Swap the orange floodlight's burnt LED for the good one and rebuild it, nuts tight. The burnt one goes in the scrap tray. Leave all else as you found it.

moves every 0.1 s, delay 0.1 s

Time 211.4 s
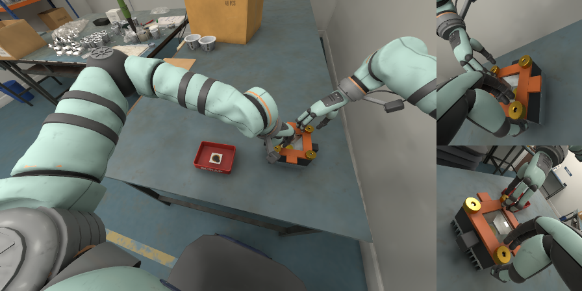C556 R563594324499600500402499482035t513516604i518563605m504563605e601553261 L534594308500600499418499443034t513484604i518437605m504438606e445535320

R499502498501485498500t500511500i500489500m500489500 L500502499500485500500t500489500i500511500m500511500
R500500498t500503500i500499500m499500500e491505507 L500500499500494500500t500497499i500501499m500501499
R500499499500499499500t501508498i499496499m500500499 L500499499t501492497i499503498m500500498
R500500499499501500500t502516495i499492497m500497498 Lt502484495i499508497m500503497
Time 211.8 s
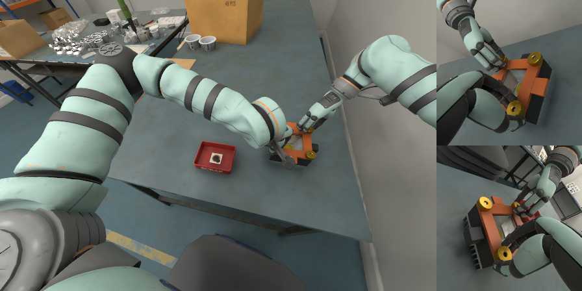C556 R563595325500600500405500468023t513522604i518557605m503558605e598554264 L534595308501600499426500433023t513479604i518443605m503444605e448535320

R500499499500518500500t501514495 L500499499500518501500t502482495i499510498m500505498
R499499498500542499500t501512497i500491498m500495499 L499499499500542501500t502482495i500510498m500506499
R499499498500553500500t501512497m500495499 L499499499500553500500i500511497
R499499499501553500500t502514496i499490497m500494499 L500498500500553499500t501483494i500512496m501506498
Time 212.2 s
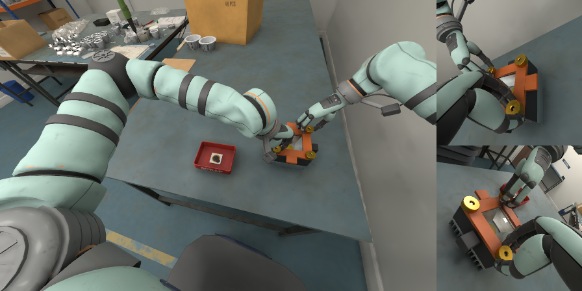C556 R563595324501600499402501520020t512524604i518556605m503557605e608556254 L533596308498600499403498478019t514476604i518444605m503445605e440538320

R500499500501553500500t502517494i499489496m500494498 L500499500500553499500m501507498e497526501
R500499500500556501500t503518494i499488496 L500499500500555499500
R500499499500558501500t502518494 L500499500499558500500
R500499499501558500500 L500499500499559500500
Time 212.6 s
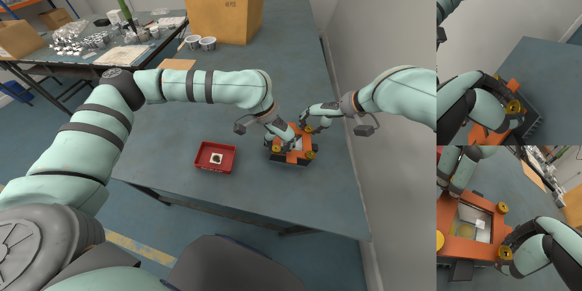C555 R563596325500600499450501587019t512524604i519556605m503556605e617549245 L534596308498600500418498558019t514476604i518444605m503445605e444548321

R500498500501546500500t501510497i499493498m500497499 L500498499499547499500t499490498i499506499m500503499
R500498500501523501500t500501500i500499500m500499500 L500498499499523499500t500499500i500501500m500501500
R500497500500495500500t500499500i500501500m500501500 L500497499500495500500t500501500i500499500m500499500
R500495499499466499500t500499500i500502500m500502500 L499495499501466501500t500501500i500498500m500498500
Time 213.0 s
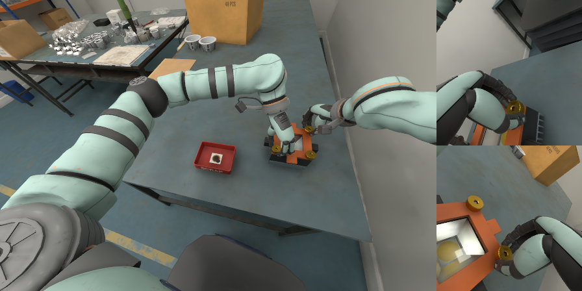C556 R563595325500600500483500599022t512522604i519557605m503556605e616546246 L534595308500600499444500583022t515478604i518443605m503444605e451551320

R500495498500448500500t500499500i500502500m500503500 L499495499501448501500t500501500i500498500m500497500
R500495499500443501500t500498500i500502500m500503500 L499496499500442500500t500502500i500498500m500497500
R500497500500443501500t500494500i499506500m500506500 L500497498500443499500t499506500i500494500m500493500
R499498499501444501500t500494500i499506500 L500498498500445499500
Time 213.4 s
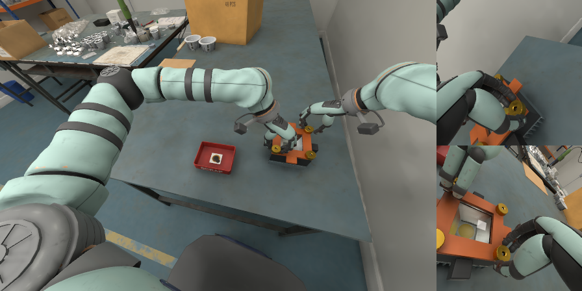C555 R563594325501600499416501554028t512520604i519561605m503560605e614552248 L533594308498600500401498514028t514480604i518440605m503440605e439541320

R499498499501448501500t500495500m501504500 L500498498500449499500t499505500i500497500
R499498499500454500500t500497500i500501500 L500498499500455499500
R499499499500462500500t500505500i500496500m501496500 L500498500500462499500t499495500i499504500m500505500
R499501499500471500500t500511500i500490500m500490500 L500500500500470499500t499489500i499509500m500511500
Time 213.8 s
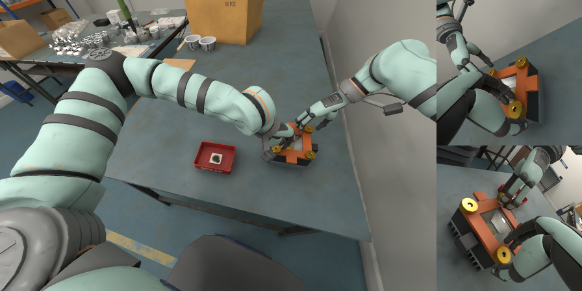C556 R563594324499600500400499493036t512516604i518565605m504564605e605554257 L533594308499600499411499454036t513485604i518436605m503436605e442536320

R499502499500480499500i500488500m500489500 L500502499500479500500t499491500i500509500m500509500
R500501499500490499500t500501500i500499500m499500500 L500501499500489500500t500495499i500504499m500501499
Rt501506498i500499499m500501499 L500500499t501489497i500506498m500500498
Rt501514495i499494497m500499498 Lt503482494i499510497m501503498
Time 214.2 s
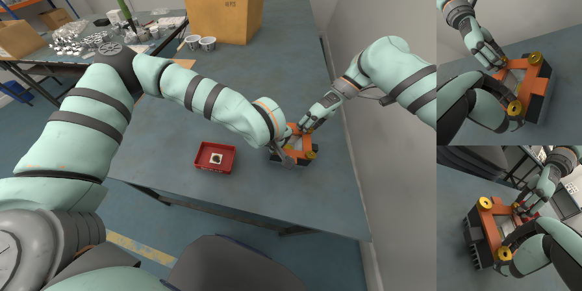C556 R563595325499600500405499469024t513522604i518558605m503558605e597554264 L534595308500600499426500432022t512478604i518443605m503443605e449534320

R499499499500508499500t502518494i499489497m500495498 L500499499500508500500
R499499498500530499500 L500499499500530501500t503482494i499512497m500505499
R499498498500549499500t501517495i499489498m500494499 L500499499500549501500
R499498499501553500500t501515496i500491498m501495499 L500499499500554499500
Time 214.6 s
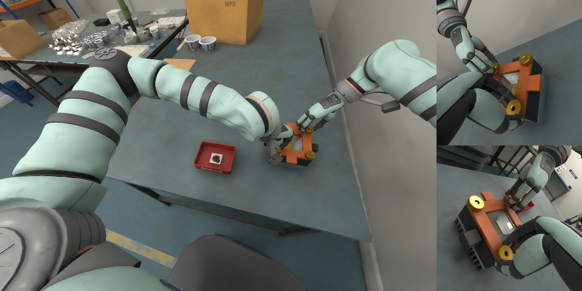C556 R563596324501600499400501499020t513524603i518557605m503557604e602555260 L533595308498600499409498458020t512476604i517443605m503444604e445536320

R499499499501552501500t502517495i500489497e527492471 L500499499500553499500e490520501
R500499499501554500500t502518494 L500499500500554499500e503532502
R500499500500557500500i499490497 L500499500499557499500
R499499500500557501500m500494498 L499499499499558500500
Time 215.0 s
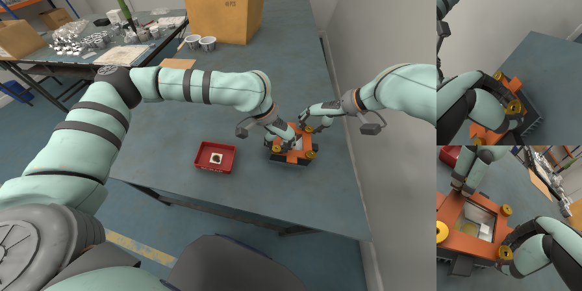C556 R563595324501600499441501581020t512524604i519556605m504557605e616548245 L533595308499600501412498548020t513476604i517443605m503444604e442547321

R500499500501554501500t502515495i499491497m500495498 L499499499499555500500t501486496i500511497
R500498500501536500500t501506498i500496499m500498499 L500499499499537499500t501494499i500505499m500502500
Rt500499500i501500500m500501500 L500499498500512499500t501500500i500499500m500499500
R500497499500484500500t500499500i500501500 L499497498500483500500t500501500
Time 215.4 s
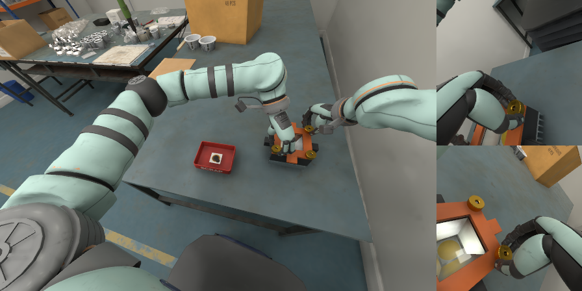C556 R563595324500600500489500599022t512523604i519557605m504557604e615543246 L533595308500600500450500586021t513478604i517443605m503444605e452551320

R500495499500458500500t500499500i500502500m500502500 L499495499500458501500t500501500i500498500m500497500
R500495499500446500500t500498500i500502500m500503500 L499495499501446501500t500501500i500497500m500497500
R500495499500443500500t500495500i500504500m500505500 L500496499501443500500t500504500i500495500m500495500
R500497500500444501500t500493500i499506500m500505500 L500498499500444499500t500506500i500494500m500495500
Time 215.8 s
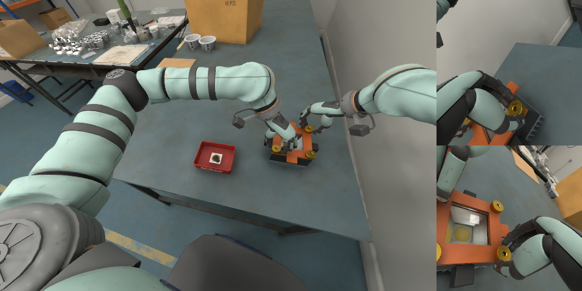C556 R563594324501600499425502566027t512521604i519560605m504561605e615548246 L533594308498600501404498529027t513479604i517439605m503441605e440543320

R500499500500445501500 L500498498499446498500t500506500i501497500
R499499499501449501500i499502500 L500498499500450499500m501497500
R499498499501456501500 L500498500500456499500
R500499499500465500500t500506500i499494500m500495500 L500499499500464499500t500493500i500505500m500505500
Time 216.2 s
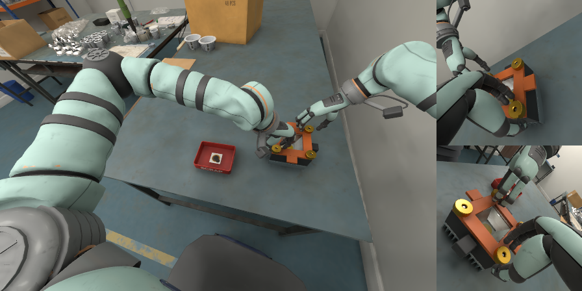C556 R563594324499600500400499496036t512515604i518564605m504564605e605553258 L533594308499600499410499456036t512485604i518436605m503436605e443535320

R499502499500474499500t500512500i500489500m500489500 L500501499501473499500t500488500i500511500m500511500
R499502499500483499500i500488500 L500502499501483500500i500512500m500511500
R500500498500492499500t500501500i500499500m500501500 L500501499500492500500t500498500i500502500m500499500
Rt501506498i499497498m500501499 Lt502493498i500503498m500498499
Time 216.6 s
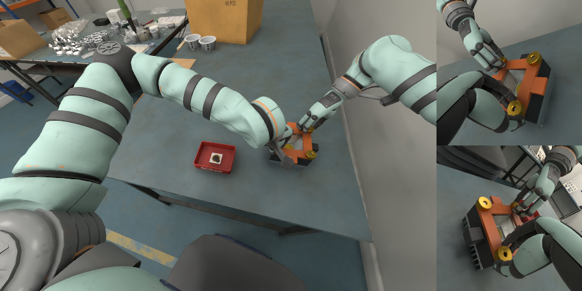C556 R563595324499600500405499468022t512522605i518557606m504557605e598553263 L534595308500600500426500433022t512478605i518444606m503444605e448534320

Rt502514496i499492497m500499499 Lt503485495i499508497m500501498
R499499499500515499500t502515496m500496499 L500499499500514501500t503482494i499510496m500504498
R499499499500538499500t501507498i500495499m500499500 L500499499500538501500t502481494i499512497m500506499
R499499499500551500500t501510497i500492498m500497499 L499499500499552500500
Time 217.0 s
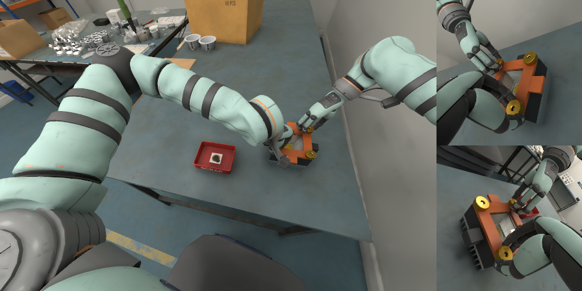C556 R563595324501600500400501495021t513524604i518557605m504557604e604554258 L533595308499600499411499454020t513476604i517444605m503443604e444536320

R499499499501553500500t501512497i499491498m500496499 L499498500499553499500
R500499500501553500500t502515496i499490498m500495499e524488473 L500498500500552499500i500513496e494522501
R500499500500553501500t502517495i499488497 L500499501500553499500
R500499500500555501500m500495498 L500499500499555499500
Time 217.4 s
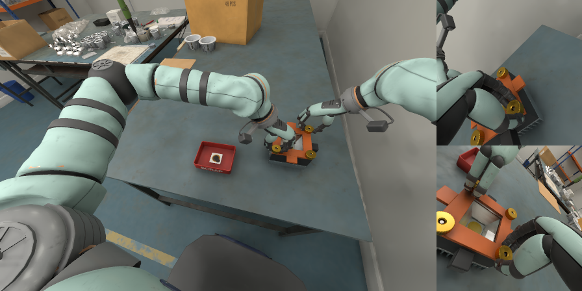C555 R563595325501600499428501570020t513524604i518556605m503557605e616549246 L533595308498600500406498533020t513476604i517444605m503444605e441544321

R500499500501555500500t501518494i499486496m500493498 L500499500500556499500
R500499500501551500500t501514496i499490497m500495498 L500499499500552499500t500487496i500509497m501504498
R501498500501532500500t500505499i500497499m500498500 L500498499500532500500t500495499i500503500m500501500
Rt500499500i500501500m500501500 Lt500501500i500499500m500499500
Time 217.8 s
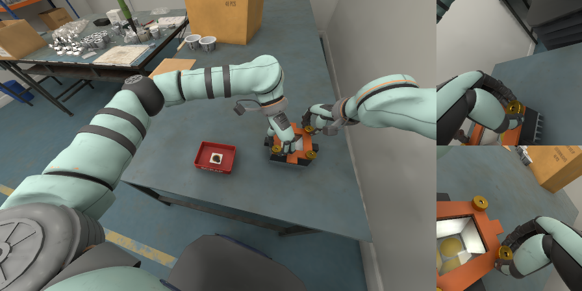C556 R563595325500600500486500599020t513524604i518556605m503557605e616542246 L533595308500600499447500585020t513477604i518444605m503444604e450550320

R500499499500502500500i500502500m500502500 Lt500501500i500498500m500498500
R500499499t500499500i500502500m500503500 Lt500501500i500498500m500498500
Rt500498500i500502500m500503500 L499499499500500500500t500501500i500497500m500497500
Rt500494500i500506500m500506500 Lt500506500i500494500m500494500
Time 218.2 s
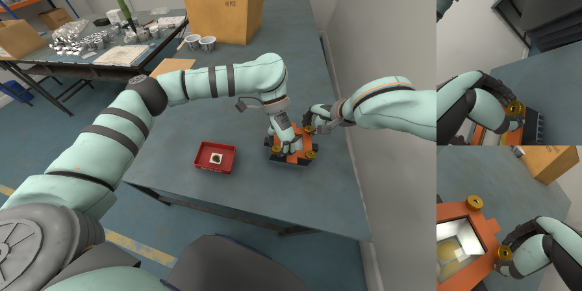C556 R563595325500600500490500600025t513521604i518559605m503560605e615542246 L533595308499600500450500587026t513479604i518441605m503441605e453550320

Rt500493500m500504500 Lt500507500i500495500
hold
Lt500503500
R499497499500488500500m500501500 L500497499500488500500
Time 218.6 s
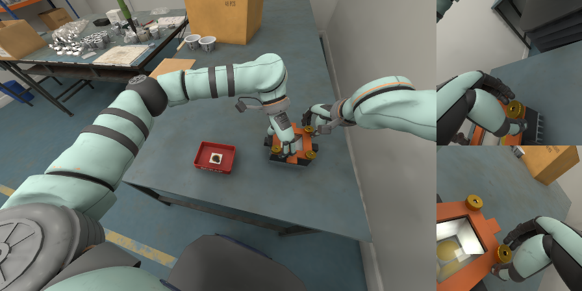C556 R563595325500600500490500600036t513515604i518564605m503563605e615542246 L533595308499600500450500587037t513485604i518436605m503436605e452550320

R499495499500466500500 L500495499501466500500
R499494499500451500500 L499495499501451500500
R499495499500446500500 L499496499500447500500
R500497500500446501500 L500498499500448499500
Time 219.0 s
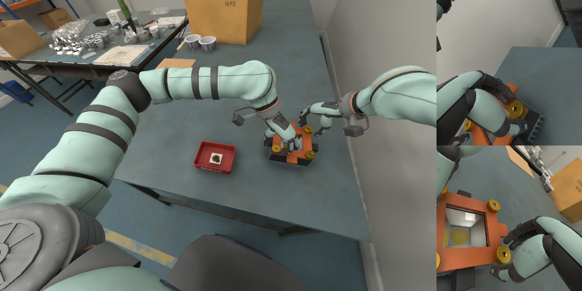C556 R563594324501600499432501573037t513515604i518564605m503564605e616546246 L534594308498600500408498538037t513486604i518436605m503436605e441544321

R500499500500448501500 L500499499500449499500
R499499499501451501500 L500498499499452499500
R499498499501458500500 L500497499500458499500
R499499499500466500500t500505500i499495500m500496500 L500499499500466499500t500494500i500505500m500504500
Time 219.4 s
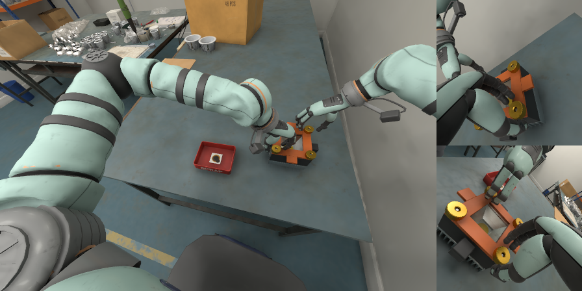C556 R563594325500600500401500516037t513515604i518564605m503564605e610552253 L534594308499600499403499475037t513486604i518436605m503436605e440536320

R499501498500474500500t500510500i499489500m500490500 L500501499500474499500t500489500i500510500m500510500
R499503498500483499500t500512500i500488500m500489500 L500502499500483500500t500488500i500512500m500511500
Rt500502500i500499500m501500500 L500501499500492500500t500498500i500501500m501500500
R500499499t500507498i500497498m500500499 Lt501493498i500503499m500499500
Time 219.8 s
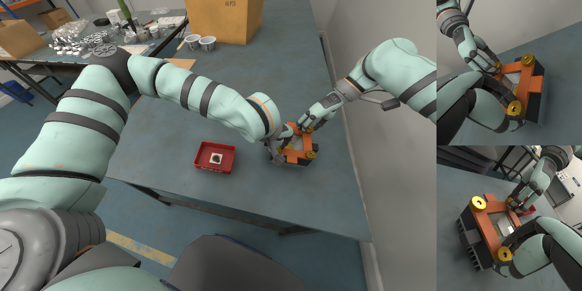C556 R563595324500600500402499481023t513521605i518556606m503556605e601553261 L534595308500600500417500444022t512479605i518444606m503444605e446534320

Rt501515496i499492497m500498499 Lt502485495i499507497m500500499
R499499499500511500500t501519494i499488496m500495498 L499499499500511500500t502481494i499511496m500504498
R499498499500532500500 L499499499500533501500
R499498499500547499500t501519494i500488497m500495499 L499499499500548501500t501482494i500513496m500505498
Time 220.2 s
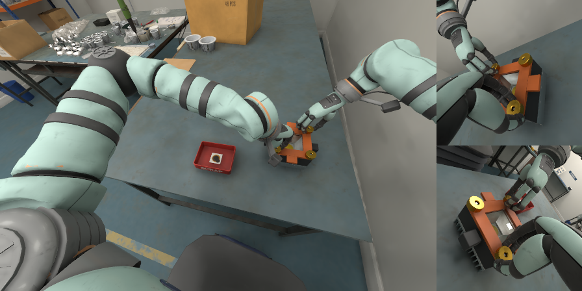C556 R563595324500600500400500505020t513524604i517556605m503556604e606553257 L533595308499600499407499464020t513476604i517444605m503443604e442536320

R499499499500552500500e527490471 L499498500500551500500m500505499
R499499500501553500500t502518494m500494498 L500498501500552499500
R500499500501553500500i499488496 L500499501499552499500
R499499500500553501500 L500499500499553499500
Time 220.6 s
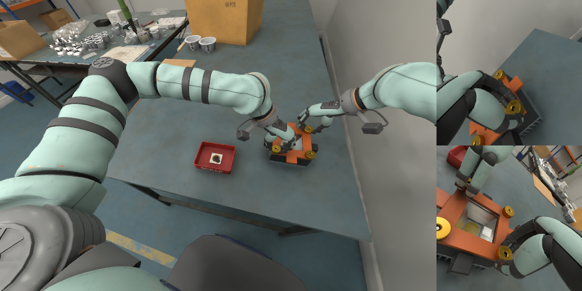C555 R563596325501600500427501568020t512524604i519555605m503556605e615549248 L533596308498600500405498532020t513476604i518444605m503444604e440540321

R499499500500554501500 L500498499499554499500
R500498500501545500500t502511497i499493498m501497499 L500498499500546499500t501489497i499508498m500503499
R500498500501524500500t501502500i500499500m500499500 L500498499500525500500t500498500i500501500m500501500
R500497499500499500500t501500500i500501500m500501500 L500497498500498501500t500501500i500499500m500499500
